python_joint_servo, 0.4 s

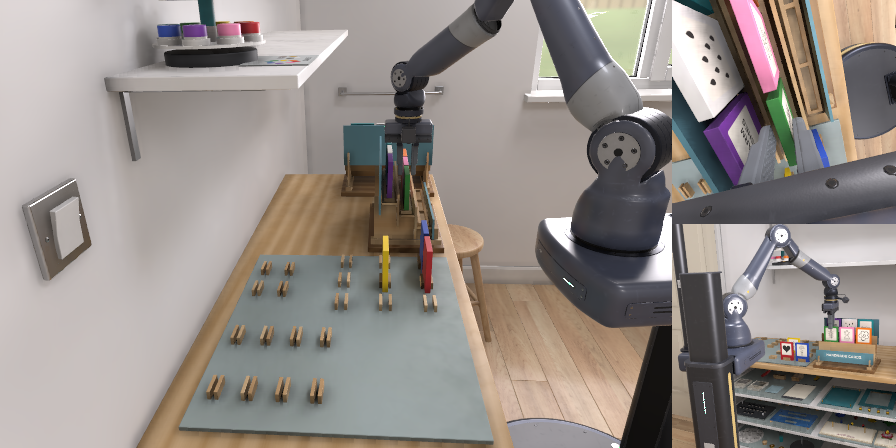R joints 50 43 80 0 56 -133, 375 -376 196, 0 1 -100, -99 13 0, 20. Torso joints 591. Base. Camera 595 812 581, -3 -91 -40, -100 5 -2
arm.servo_j([0.877, 0.754, 1.405, 0.008, 0.986, -2.326])
arm.gripper.move(0.020)
torso.move(0.591)
base.move(0.000, 0.000, 0.000)

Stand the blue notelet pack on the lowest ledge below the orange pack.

arm.servo_j([0.872, 0.701, 1.399, 0.008, 1.044, -2.320])
